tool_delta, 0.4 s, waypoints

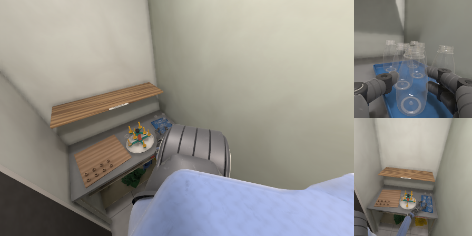R -165 919 971, -4 7 100, 100 1 4, 48, tips 0 -37 176, 15 31 178, -15 36 178. Base. Head -77 38. Camera 1760, 0 62 79, 100 0 0

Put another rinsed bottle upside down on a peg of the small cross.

R536491479506503472485t500508498i500494498m500493498 B500500500 E500500
